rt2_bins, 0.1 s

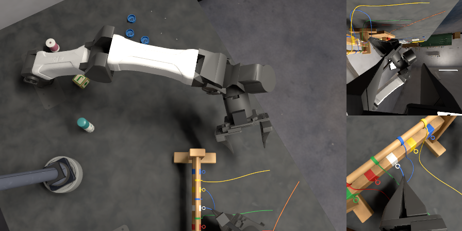R 323 -280 78, -19 60 -78, 86 49 17, 0. L 467 -175 146, -18 -90 -40, 92 -30 25, 75. Camera 257 -182 985, 10 19 -98, 88 -47 0

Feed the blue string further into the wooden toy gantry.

0 128 128 130 116 120 132 255 128 128 128 128 128 128 0
